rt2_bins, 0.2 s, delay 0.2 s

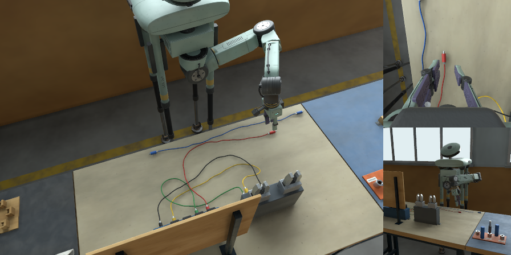R 594 223 94, 6 19 -98, 100 -9 4, 34. Base. Camera 1176 -352 1099, -57 19 -80, 37 93 -4

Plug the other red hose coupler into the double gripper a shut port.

0 128 128 128 129 128 130 183 128 128 128
